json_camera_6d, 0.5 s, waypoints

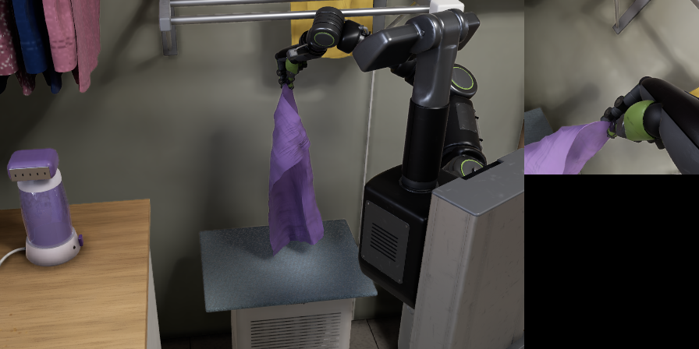R 59 -217 1553, -5 81 58, -53 -51 67, 0, tips 8 47 110, 24 52 110, 9 58 117, -12 48 55, -26 46 51. Camera 1149, -1 -87 -50
{"arm": {"position": [0.059, -0.217, 1.553], "rotation": [-0.845, 0.278, -0.456, -0.532, -0.514, 0.673], "gripper": 0.000, "thumb": [0.008, 0.047, 0.110], "index": [0.024, 0.052, 0.110], "middle": [0.009, 0.058, 0.117], "ring": [-0.012, 0.048, 0.055], "little": [-0.026, 0.046, 0.051]}}

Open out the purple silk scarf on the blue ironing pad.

{"arm": {"position": [0.060, -0.205, 1.552], "rotation": [-0.847, 0.276, -0.454, -0.530, -0.513, 0.675], "gripper": 0.000, "thumb": [0.023, 0.083, 0.089], "index": [0.021, 0.038, 0.103], "middle": [0.003, 0.032, 0.102], "ring": [-0.012, 0.047, 0.055], "little": [-0.026, 0.046, 0.051]}}
